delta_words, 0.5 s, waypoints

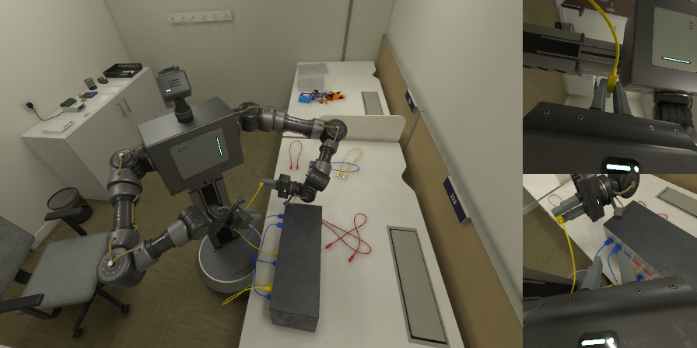R -98 801 573, 58 64 51, 70 -7 -71, 29. L -62 832 771, -94 -2 34, 3 -100 5, 13. Base. Camera 1127, -6 71 70, 100 9 0

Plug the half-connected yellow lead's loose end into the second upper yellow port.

R left 21 up 38 away 40 ccw 21 tipleft 6 L left 24 up 17 near 88 tipaway 4 cw 3 tipright 1 close 13 B500500500
